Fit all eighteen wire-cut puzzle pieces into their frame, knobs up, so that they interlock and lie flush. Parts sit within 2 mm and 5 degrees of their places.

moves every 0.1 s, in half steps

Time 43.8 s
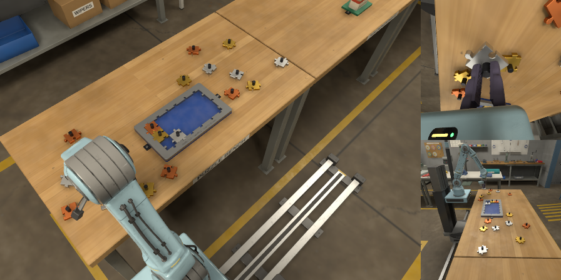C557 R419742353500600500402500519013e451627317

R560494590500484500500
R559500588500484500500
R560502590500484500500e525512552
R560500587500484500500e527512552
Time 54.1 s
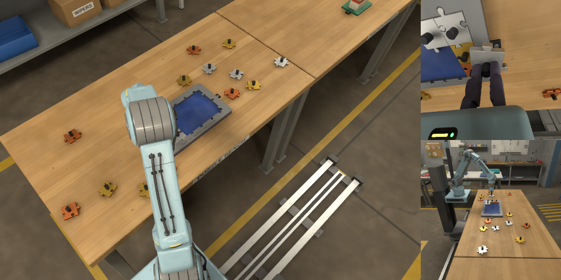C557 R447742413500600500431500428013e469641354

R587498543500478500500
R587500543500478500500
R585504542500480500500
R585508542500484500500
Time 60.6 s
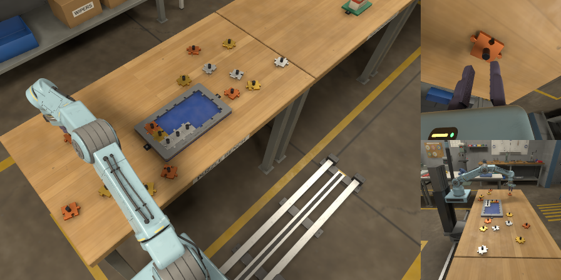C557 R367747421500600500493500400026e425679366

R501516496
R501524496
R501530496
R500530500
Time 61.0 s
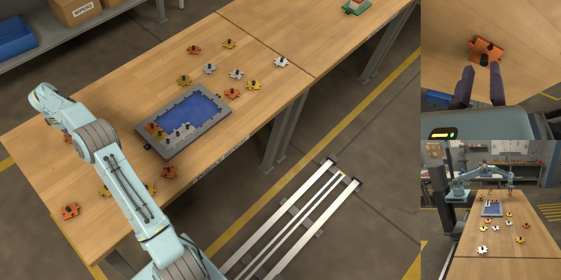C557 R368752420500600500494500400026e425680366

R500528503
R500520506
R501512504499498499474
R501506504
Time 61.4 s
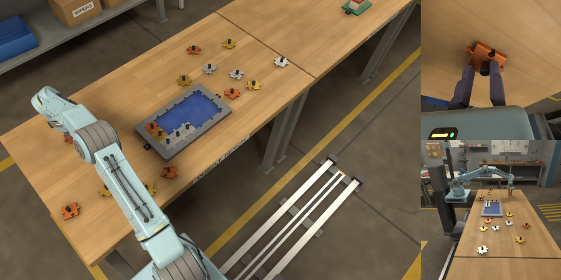C557 R368756421500600500494500400025e424683367

R500502500500500500500
R500500500
hold
hold
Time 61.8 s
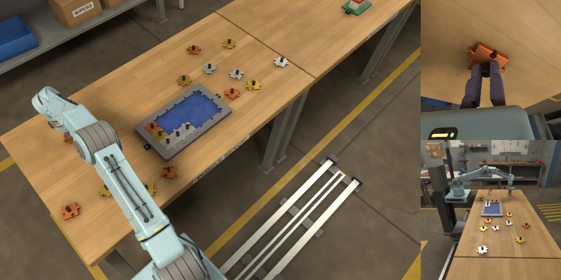C557 R368757421500600500494500400013e424683368

R500496500
R500484500
R503466500500502500500
R518446504501514501500
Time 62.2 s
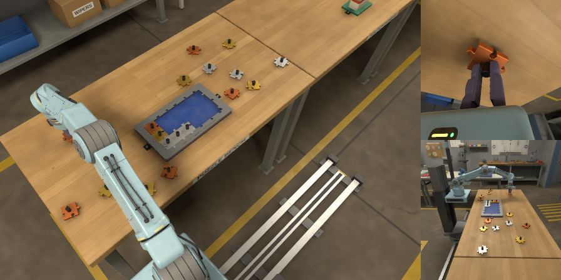C557 R368752421500600500492500400013e424682367

R537436505500526500500
R550448507500540500500
R552468507500552500500
R552484507500556500500
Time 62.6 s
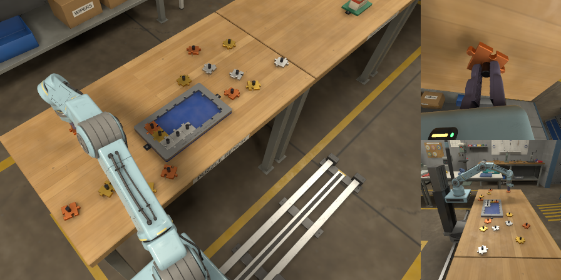C557 R379743423500600500460500408013e431671365

R554488508500556500500
R554494505500554500500
R554498505499556499500e527474498
R554498505499556499500e527478498
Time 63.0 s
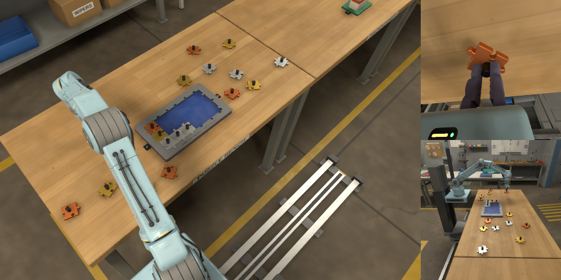C557 R391742424500600500425499434013e436664364

R554498508500556500500
R554498508501556499500
R555498506501556499500
R554498505500556500500
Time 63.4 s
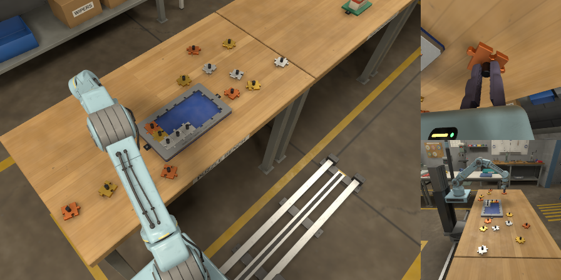C557 R403742426500600500404500471013e441660363

R554498505500556500500
R555498506499556499500
R555498506499556499500
R552498507500554500500
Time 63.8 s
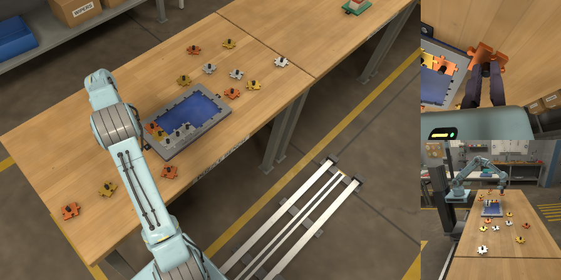C557 R415742427500600500401500514013e444656361

R552498507501554499500
R555498506501554499500
R555498506500556500500
R555498506500556500500
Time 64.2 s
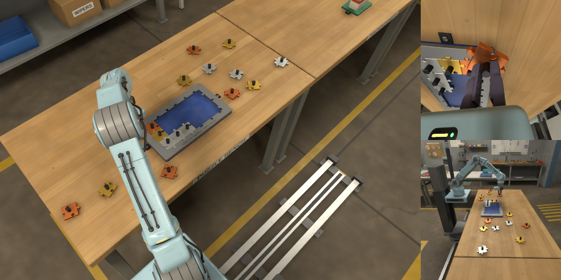C557 R427742429500600500415500553013e447654360

R554498505499556499500
R555498506499556499500
R554498508500556500500
R552498507501554499500
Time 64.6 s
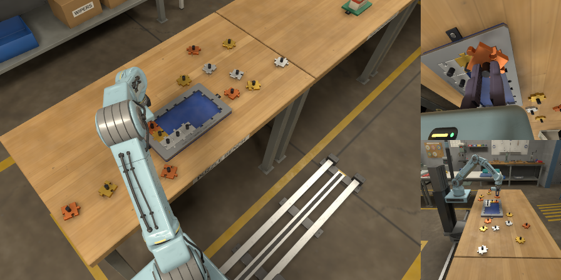C557 R439742431500600500446500584013e448653360

R554498505501556499500
R554500505500556500500
R555500506500554500500
R559506508500552500500
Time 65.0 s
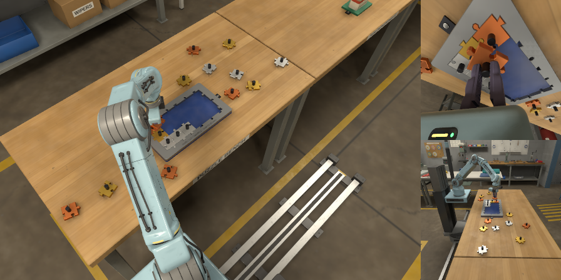C557 R451742432500600500485500599013e450653361

R561510506500548500500
R554522505499532499500
R541532504500516500500
R523530503
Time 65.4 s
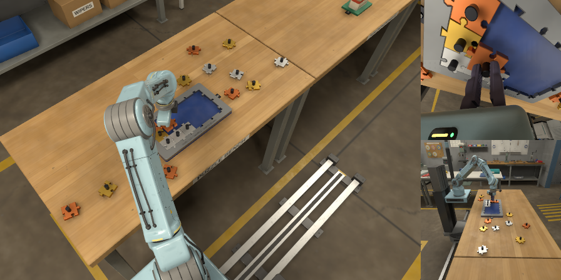C557 R461748433500600500506500600013e452655364

R508520500
R500510500
hold
hold
hold
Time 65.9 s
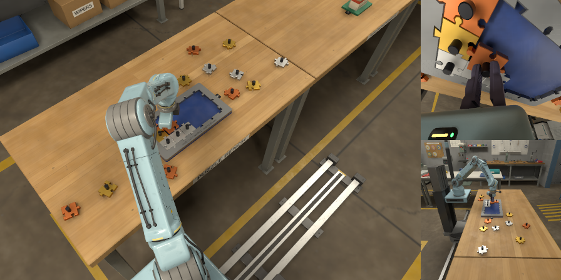C557 R462750433500600500506500600013e453657366

hold
R499500499500502500500
R499504499
R499508499
R500508500
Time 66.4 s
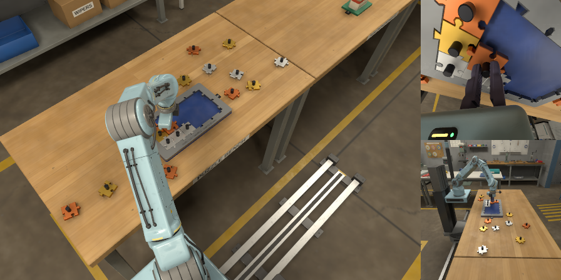C557 R461751433500600500507500600013e452657366

R500508500
R500506500
R500508500
R500508500
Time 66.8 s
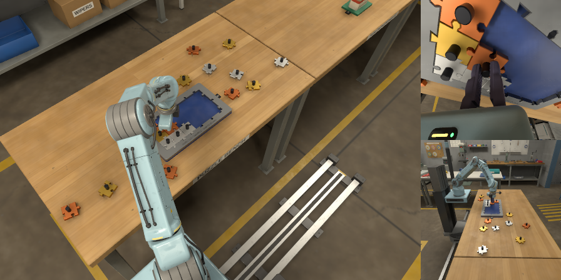C557 R461753433499600500507500600013e452658367

R500508500
R500506500
R500504500
hold
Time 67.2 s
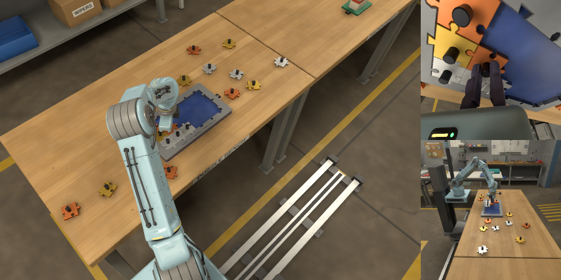C557 R461755433499600500507500600013e452659367

hold
R500498500
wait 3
R500500500500500500513
hold
hold
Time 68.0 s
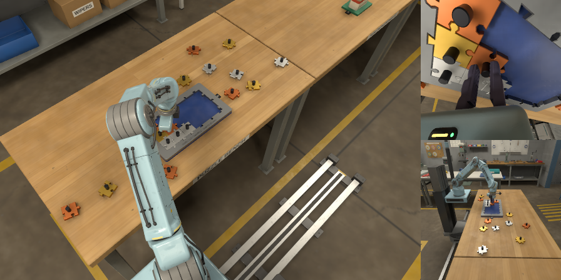C557 R461755433500600500507500600023e452659367

hold
R500496500
R500482503
R494466497500496500500
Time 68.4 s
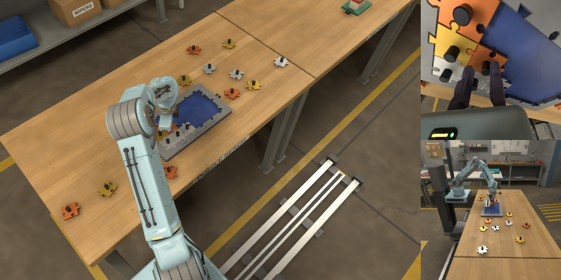C557 R461753434500600500507500600026e452658367

R479450479500488500500
R463448458500476500500
R450464443500464500500
R444484434499454499500
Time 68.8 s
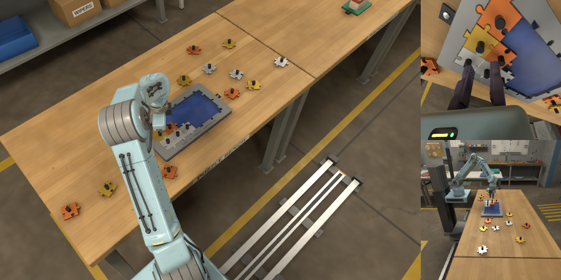C557 R454744425499600500490500599026e451649358

R440494430499450499500
R443498430500452500500
R443498430500452500500
R440500430500452500500
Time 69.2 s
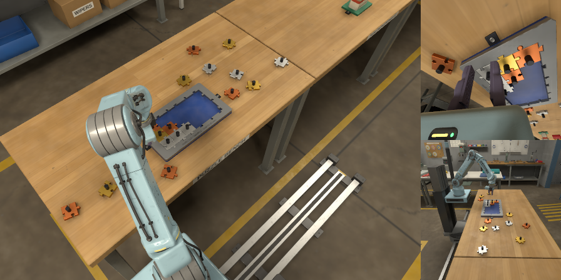C557 R442743410500600500454500589026e449642347

R440500430499452501500
R441500431497452500500
R441498431499452499500
R440500430500452500500
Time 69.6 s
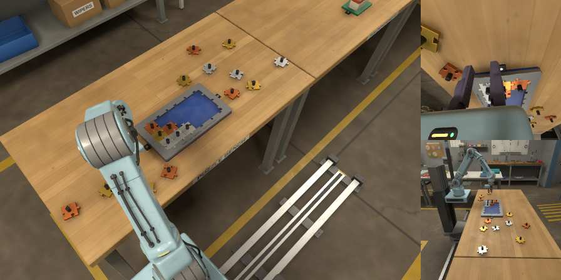C557 R429743394500600500425500566026e447637339

R441500428500452500500
R443500430499454501500
R441502431499454501500
R444504434500462500500
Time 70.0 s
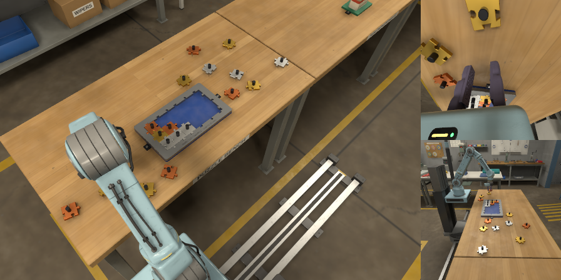C557 R416743379500600500406500535026e445634331

R451510441500478500500
R464514457500490500500
R479516476
R491514489
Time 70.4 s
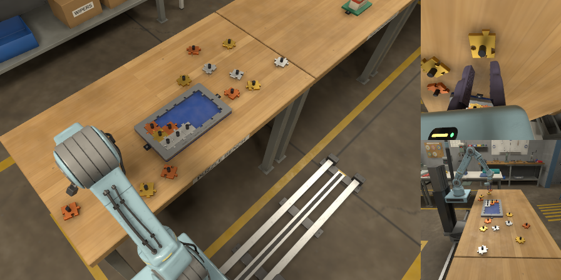C557 R408746369500600500403500524026e441634328

R497508497
hold
R500500500
hold
R503502500
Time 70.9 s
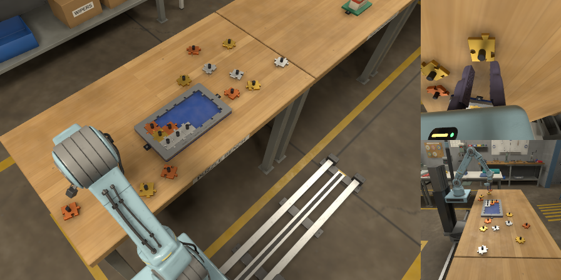C557 R408747369500600500403500525026e440635328

R506508500
R508516500
R508526500
R507534499
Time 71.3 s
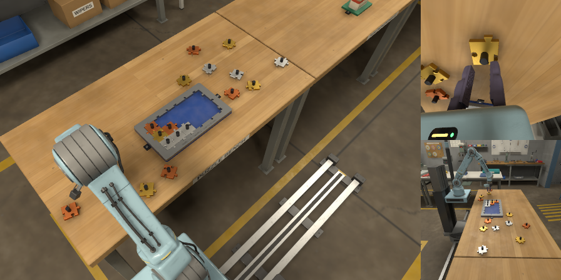C557 R409752369500600500403500525026e439636330

R504536499
R504530499
R506520497
R504510499500500500474
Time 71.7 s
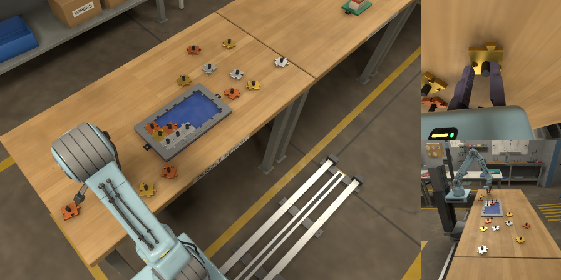C557 R410757368500600500403500525026e437639333

R503504500
hold
hold
hold
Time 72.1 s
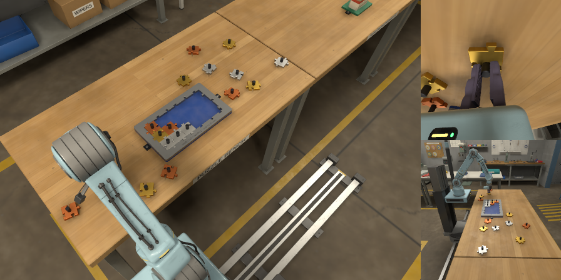C557 R410757368500600500403500525013e437639333

hold
R500494500
R500480500
R504460507500504500500
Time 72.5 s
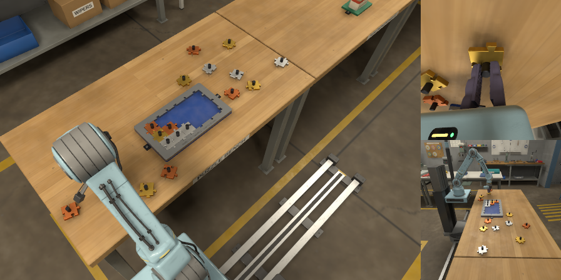C557 R411755368500600500403500525013e438638332

R517436522500514500500
R532432539500526500500
R544450552500540500500
R552474562500550500500
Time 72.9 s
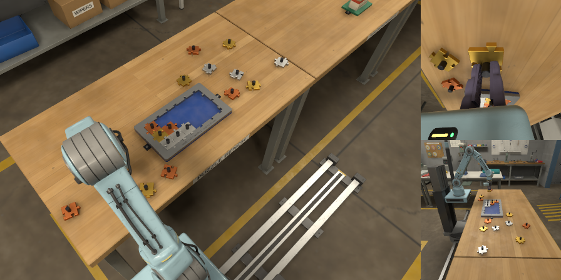C557 R418743378500600500412500548013e445633329

R554488564500552500500
R554496564500552500500
R554500564501552499500
R556500566501554499500e507516538
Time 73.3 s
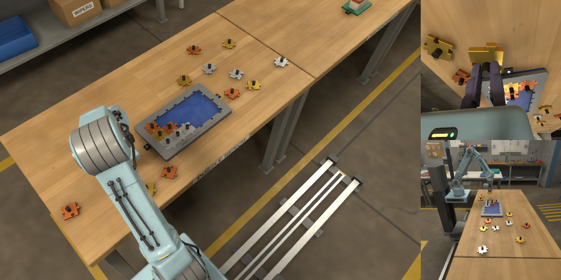C557 R430742392500600500438500578013e446635335

R556498566500554500500
R556500566500554500500
R554500564500554500500
R556500566501552499500
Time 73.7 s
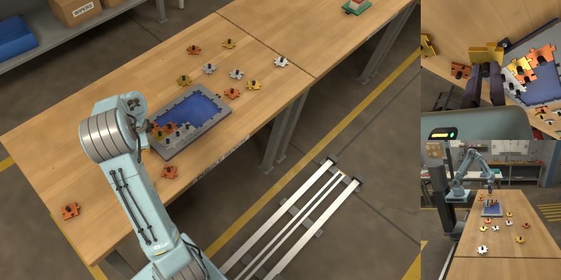C557 R442742407500600500475500597013e447640343

R557500564501552499500
R553500563500552500500
R554498564500554500500
R556500566501554499500
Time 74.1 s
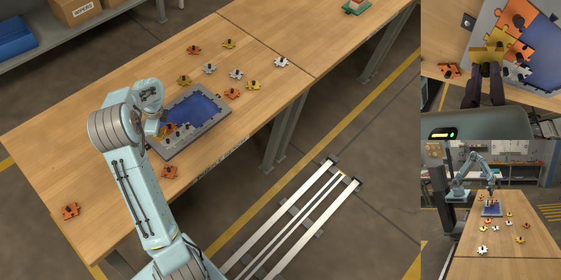C557 R454742421500600499515501599013e448646353

R554500564503552500500
R556502566501552501500
R557506564500548500500
R553514560501540499500
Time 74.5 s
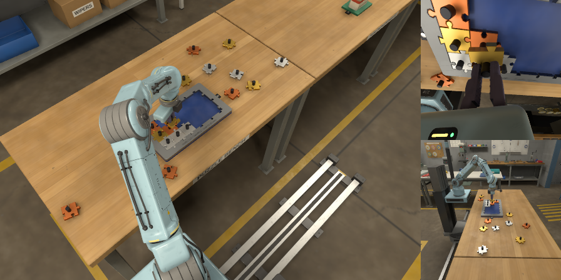C557 R466743435500600500551500586013e450656364

R542526549501524499500
R526532531500510500500
R511528514
R503518503
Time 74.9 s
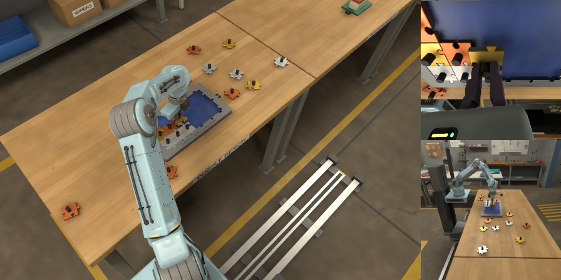C557 R471749441500600500557500582013e452664371

hold
hold
hold
R501500499
R501504499
